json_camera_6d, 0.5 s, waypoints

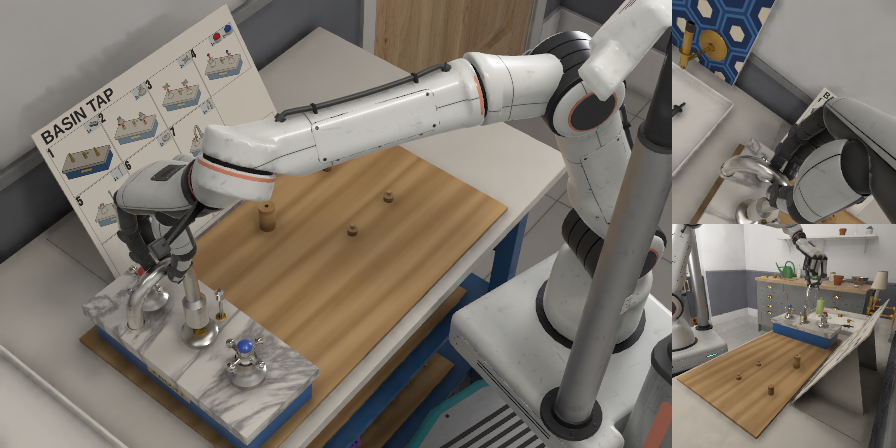R -224 51 1383, -1 66 75, -77 -49 42, 15, tips 21 48 176, 33 84 178, 9 83 178, -14 60 80, -31 59 72. Camera 1352, 1 -66 -75
{"arm": {"position": [-0.224, 0.051, 1.383], "rotation": [-0.643, 0.570, -0.512, -0.766, -0.486, 0.421], "gripper": 0.015, "thumb": [0.021, 0.048, 0.176], "index": [0.033, 0.084, 0.178], "middle": [0.009, 0.083, 0.178], "ring": [-0.014, 0.060, 0.080], "little": [-0.031, 0.059, 0.072]}}

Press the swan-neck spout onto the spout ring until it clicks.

{"arm": {"position": [-0.223, 0.055, 1.388], "rotation": [-0.643, 0.569, -0.512, -0.766, -0.486, 0.421], "gripper": 0.000, "thumb": [0.024, 0.077, 0.166], "index": [0.031, 0.071, 0.173], "middle": [0.008, 0.069, 0.171], "ring": [-0.014, 0.061, 0.080], "little": [-0.030, 0.059, 0.072]}}
